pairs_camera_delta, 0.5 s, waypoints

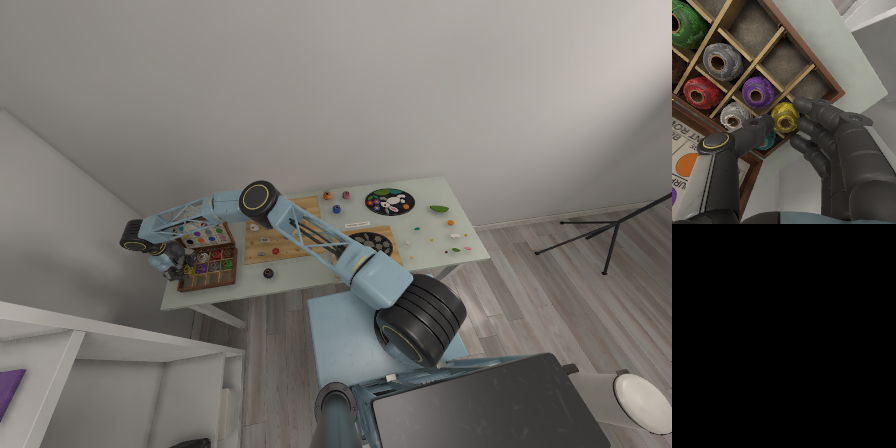R -657 190 978, 0 55 84, -63 65 -43, 29, tips 0 -25 176, 30 20 177, 0 28 179, -30 21 178. Base. Head -12 57. Camera 987, 0 -54 -84

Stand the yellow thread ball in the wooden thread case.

position x=+0 y=+2 z=+4 rotation rx=+0.1 ry=-0.1 rz=+0.1 grip=-14 thumb thumb_x=+0 thumb_y=+2 thumb_z=-1 index index_x=+0 index_y=+0 index_z=+0 middle middle_x=+0 middle_y=-4 middle_z=-1 ring ring_x=+0 ring_y=+0 ring_z=+0 | base forward=+0 left=+0 turn_left=+0.0
